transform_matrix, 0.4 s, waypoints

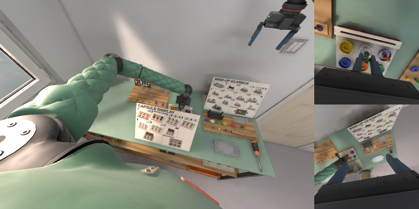R 851 -255 594, 0 0 -100, 0 -100 0, 110. L 722 42 80, 0 0 -100, 16 -99 0, 22. Base. Head 22 52. Camera 137 26 837, 56 23 -79, 37 -93 -1
right matrix: 1.000 -0.001 -0.001 0.851 -0.001 -1.000 0.000 -0.255 -0.001 0.000 -1.000 0.594; gripper: 0.110
left matrix: 0.987 0.163 0.003 0.722 0.163 -0.987 0.002 0.042 0.003 -0.002 -1.000 0.080; gripper: 0.022
base: 0.000 0.000 0.000
head: 0.384 0.906

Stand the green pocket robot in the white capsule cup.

right matrix: 1.000 -0.001 0.000 0.851 -0.001 -1.000 -0.001 -0.255 0.000 0.001 -1.000 0.594
left matrix: 0.987 0.163 0.003 0.722 0.163 -0.987 0.002 0.044 0.003 -0.002 -1.000 0.079; gripper: 0.012
